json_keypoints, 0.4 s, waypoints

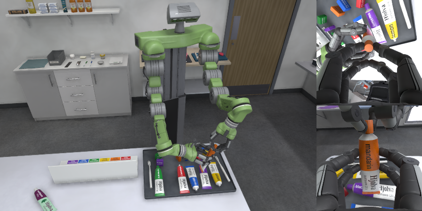R 599 -117 153, 24 90 -35, 96 -27 -4, 31, tips 18 -23 146, 18 23 146, -18 27 146, -18 -25 146. L 621 -103 217, -10 -34 -94, 73 62 -30, 12, tips 19 13 146, 18 -15 146, -18 -5 142, -18 5 143. Base. Camera 1247 -691 1005, -77 34 -55, 41 91 -1
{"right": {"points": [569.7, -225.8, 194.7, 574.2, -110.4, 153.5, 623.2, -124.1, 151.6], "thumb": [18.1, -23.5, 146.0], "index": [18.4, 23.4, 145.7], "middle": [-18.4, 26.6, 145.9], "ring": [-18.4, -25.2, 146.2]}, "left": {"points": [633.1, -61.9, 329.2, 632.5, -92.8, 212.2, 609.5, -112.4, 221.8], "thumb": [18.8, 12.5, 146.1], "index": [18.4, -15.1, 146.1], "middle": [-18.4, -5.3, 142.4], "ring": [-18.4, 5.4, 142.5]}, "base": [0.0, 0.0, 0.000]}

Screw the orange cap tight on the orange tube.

{"right": {"points": [569.8, -225.7, 194.6, 581.4, -112.3, 153.1, 616.0, -122.0, 151.7], "thumb": [18.1, -12.6, 142.7], "index": [18.4, 8.0, 140.6], "middle": [-18.4, 7.8, 140.5], "ring": [-18.4, -6.8, 140.6]}, "left": {"points": [618.2, -65.1, 331.3, 615.3, -108.8, 219.1, 595.8, -104.4, 219.7], "thumb": [18.7, -4.5, 137.6], "index": [18.4, 10.0, 133.8], "middle": [-18.4, 10.1, 134.0], "ring": [-18.4, -8.8, 135.2]}}
